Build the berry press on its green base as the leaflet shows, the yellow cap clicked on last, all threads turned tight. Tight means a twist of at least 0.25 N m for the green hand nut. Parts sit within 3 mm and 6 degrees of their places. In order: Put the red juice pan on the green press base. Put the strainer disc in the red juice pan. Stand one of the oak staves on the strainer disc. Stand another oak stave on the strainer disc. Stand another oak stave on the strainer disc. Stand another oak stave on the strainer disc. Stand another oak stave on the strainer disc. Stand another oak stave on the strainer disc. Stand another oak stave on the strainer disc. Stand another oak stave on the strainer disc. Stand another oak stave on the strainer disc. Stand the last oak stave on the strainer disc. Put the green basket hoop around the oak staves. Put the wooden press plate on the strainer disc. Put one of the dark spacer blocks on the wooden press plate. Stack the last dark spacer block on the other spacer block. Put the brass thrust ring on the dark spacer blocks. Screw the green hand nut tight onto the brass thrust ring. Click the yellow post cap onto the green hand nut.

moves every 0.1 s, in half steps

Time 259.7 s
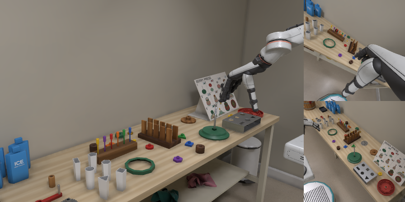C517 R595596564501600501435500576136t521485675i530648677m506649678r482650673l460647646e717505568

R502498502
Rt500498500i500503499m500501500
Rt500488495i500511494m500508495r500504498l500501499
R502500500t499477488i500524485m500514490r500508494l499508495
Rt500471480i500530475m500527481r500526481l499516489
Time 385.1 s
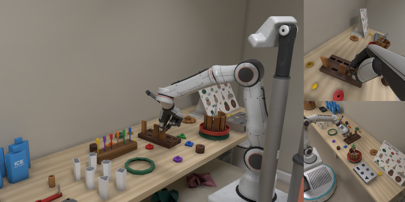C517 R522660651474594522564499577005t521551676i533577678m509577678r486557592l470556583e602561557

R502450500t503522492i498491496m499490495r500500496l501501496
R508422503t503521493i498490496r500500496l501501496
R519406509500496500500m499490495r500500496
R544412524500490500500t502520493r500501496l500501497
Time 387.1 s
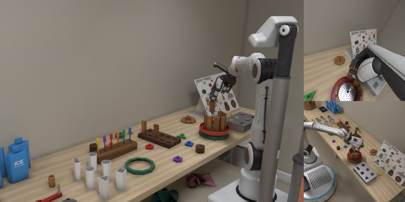C517 R600632701465593507513498599003t521552676i533577678m509576677r486560580l469559572e620560559

R529590517502496498500
R509578504
R502556498
R498526498
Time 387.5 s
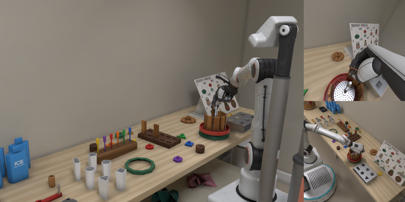C517 R602646702465594507512497599003t521552676i533577678m509576677r486560580l469559572e621561564

R498510498
hold
hold
hold
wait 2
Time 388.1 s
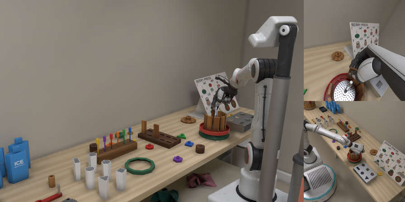C517 R602647702466594507512497599003t521552676i533577678m509576677r486560580l469559572e621561565

R496498497
hold
hold
hold
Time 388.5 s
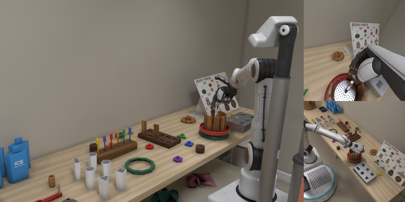C517 R602647702466594507512497599003t521552676i533577678m509576677r486560580l469559572e620561564

R501500496500498500500
R499504494502492498500
R499506492503490496500
R499504496502494498500
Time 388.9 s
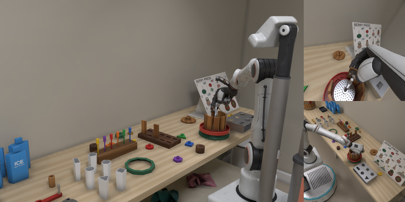C517 R601648701467594506507496600003t521552676i533577678m509576677r486560580l469559572e621561564

R500504498
R500506498
R500508498
R498508498
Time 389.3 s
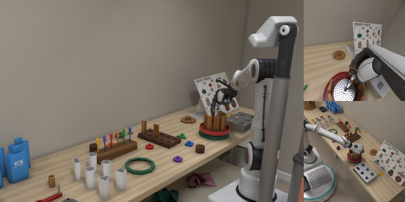C517 R601649701467594507507495600003t521552676i533577678m509576677r486560580l469559572e621561565

R500510498
R500510498
R500510500
R500510500
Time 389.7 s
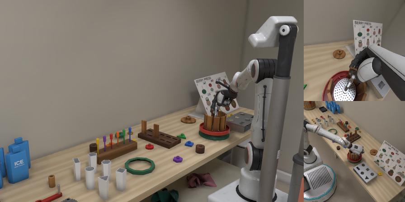C517 R601652701467594507507495600003t521552676i533577678m509576677r486560580l469559572e621561565

R500508498
R500504498
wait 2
Rt501519494i498491497r500501499
Rt500509497i499495498m500495498r500501500
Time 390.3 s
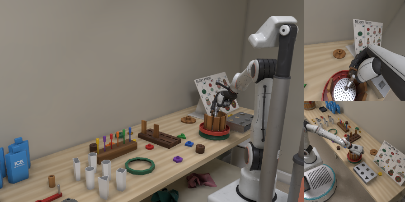C517 R602653701467594507507495600003t521552676i533577678m509576677r486560579l469559572e621561566

R498496498t500499500i500500499m500501500r500499500
Ri500501500r500499500
R500496498t500499500i500502500m500502500
R500496498t500499500i500502500m500502500
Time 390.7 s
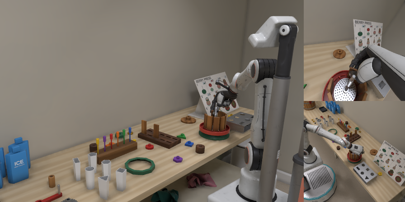C517 R601653701467594507507495600008t521550676i533579678m509578678r486560580l469559572e621561566

R500494500t500497500i500503500m500503500
Rt500491500i500511500m500511500r500499502l501497503
R500496498i500511500m500511500r500498509l501497508
Rt500495500m500509500r499500507
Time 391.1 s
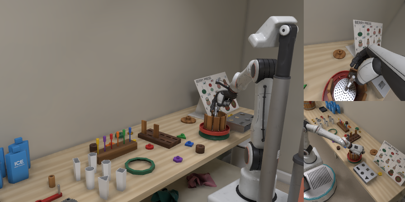C517 R601652701467594507507495600025t521542676i533588677m509588678r486558583l470556576e621561565

R500492498r500499505l500499503
R500476498r500500503l500500502
R500454498r500500503l501500502
R500428498r500500503l501501504
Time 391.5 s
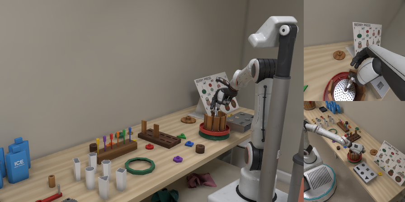C517 R601647701466594507507495600029t521541676i533591677m509592678r486558589l469556581e621561564

R495412495r500500503l501500503
R473414483498504500500r500500503
R444434470498510500500r500499502l500499501
R422470460498516500500l500500501
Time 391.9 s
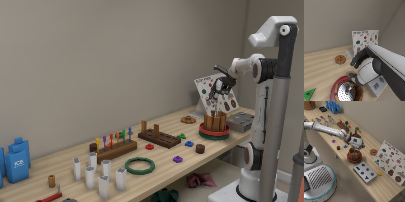C517 R596631698467594508511496599029t521541676i533591677m509592678r486558593l470555584e620560557

R412506456498518502500
R407524453498518502500
R407526453500518502500
R407526453500518502500
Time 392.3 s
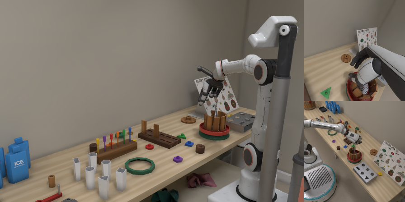C517 R576634688468594512525496597029t521541676i533591677m509592678r486557594l470556585e619559548

R407528453498518502500
R407528453496518501500
R409526453498518502500
R411526453498518502500
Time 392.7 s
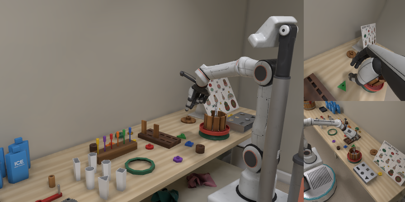C517 R559639680469594515536497593029t521541676i533591677m509592678r486557594l470556585e618559548

R409528453498518502500
R407526455498518502500
R409526455496516501500
R407526455495516503500
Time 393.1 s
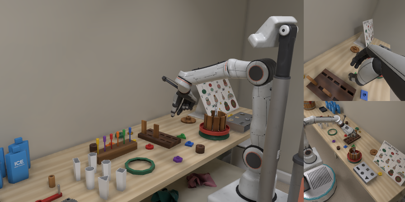C517 R539644670471594519549497587029t521541676i533591677m509592678r486557594l470556585e612560553

R410526455495518503500
R414526456498516502500
R422524460498514502500
R437518468498512502500
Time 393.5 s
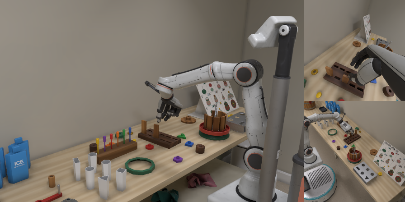C517 R517651659474594522562499579029t521541676i533591677m509592678r486557594l470556585e600562559

R459510478498508502500
R481504491
hold
hold
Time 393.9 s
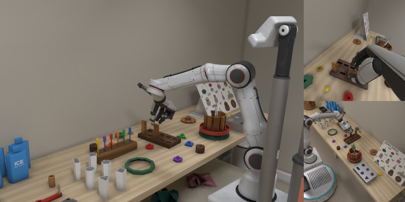C517 R511652656474594523565499576029t521541676i533591677m509592678r486557594l470556585e595564561

hold
hold
hold
hold
R504498501
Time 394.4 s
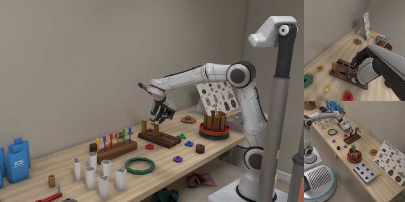C517 R511652656474594522564500577029t521541676i533591677m509592678r486557594l470556585e595564561

hold
R504498499
hold
hold
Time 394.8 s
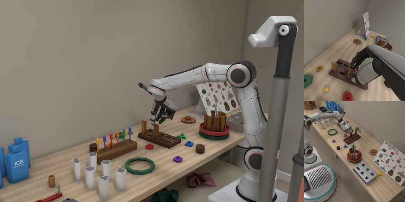C517 R512652656474594522564500577029t521541676i533591677m509592678r486557594l470556585e595564560

R505516507t500501500i500499500m500498500
R510532512t500504500i500497500m500496500
R508538510m500496500
R504530503i500497500m500496500
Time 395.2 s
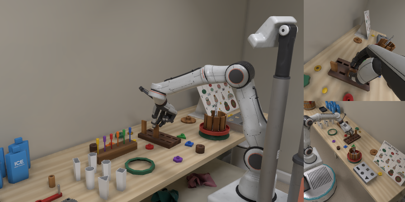C517 R513659658474594522564500577022t521544676i533588677m509588678r486557594l470556585e594564562

R502520498t500503500i500497500m500496500
R502506498i500497500m500496500
Rt500503500i500497500m500496500
Rt500503500i500497500m500496500
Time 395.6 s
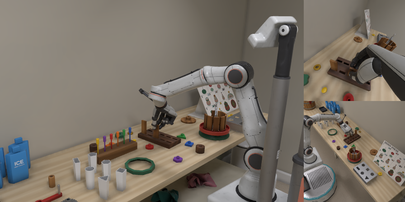C517 R513661658474594522564500577015t521548676i533585678m509583678r486557594l470556585e593565562

Rt500503500i500497500m500496500
Rt500503500i500497500m500495500
Rt500503500i500496500m500495500
Rt500503500m500495500
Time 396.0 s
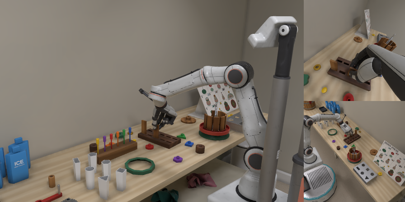C517 R513661658474594522564500577008t521550676i533581678m509578678r486557594l470556585e593565562

Rt500499500i500496500m500501500
Ri500496500
Rt500499500i500496500
Ri500496500
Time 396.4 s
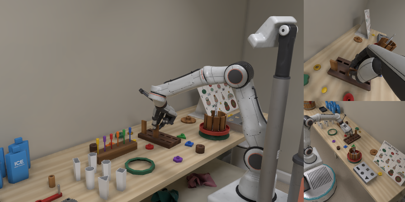C517 R513661658474594522564500577008t521548677i534577678m509579678r486557594l470556585e593565562

Rt501509498i499498499m500496498r500500499l500500499
Rt502518495i499495498m500492497r500500496l501500496
Rt502524492i498492496m499489495l501501496
Rt502521493i498490496r500500496l501501496
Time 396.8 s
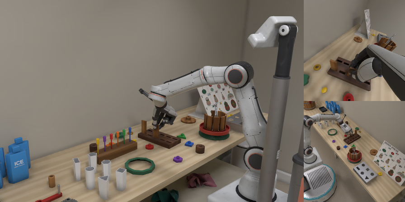C517 R513661658474594522564500577004t521552676i534577678m509577677r486557590l470556581e593565562

Rt502521493i497489496r500500496l501501496
R502494500m500489495r500500496
R502476498i498489496r500501496l500501497
R504454499r499501496l500501497
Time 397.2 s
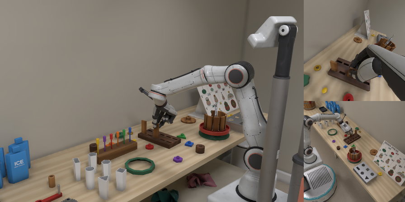C517 R513658658474594522564500577003t522552676i533576678m510577677r486557585l470557577e594564562

R510428502500498500500
R519412507500494500500r499501496l500501497
R541414522500484502500
R565438534500472500500
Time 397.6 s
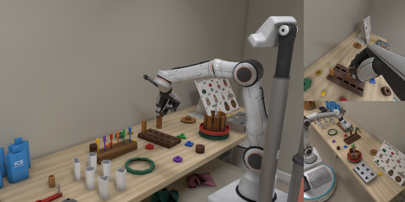C517 R519641661472594520557500582003t522552676i534576678m510577678r486558581l469559573e601562558

R582464543502466500500r500502499l500501499
R588484544502464500500
R590494545502464500500
R588494544502464500500r500502499
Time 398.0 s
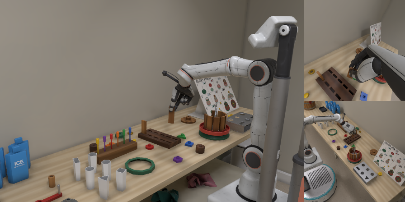C517 R537638670468594511533500594003t522552676i534576678m510577678r486560580l469560573e614559552

R580496541502468500500
R574496538504470501500
R569496537504472501500
R565494536502474500500
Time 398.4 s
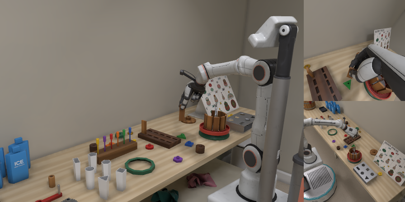C517 R552637678465594504510500599003t522552676i534576678m510577678r486561579l469560573e618559549

R563496534502474500500
R563496532502474500500
R563496532502474500500
R561496533502474500500
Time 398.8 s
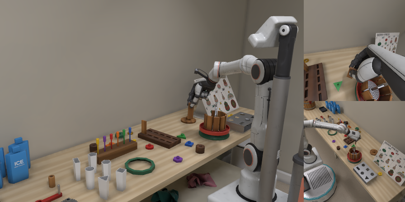C517 R565636685465593497490499600003t522552676i534576678m510577677r486561579l469560573e618559554

R565496536502472500500
R572496539504470501500
R580496543504466499500
R582496543502464498500
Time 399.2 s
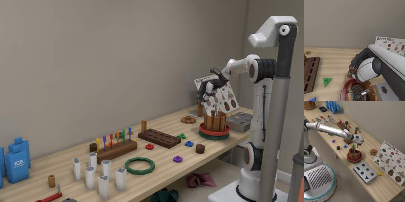C517 R581636694466594491467498594003t522552676i534576678m510577677r486561579l469560573e619561566

R572516539500468500500
R561544533500474500500
R537558519500484500500
R515550507
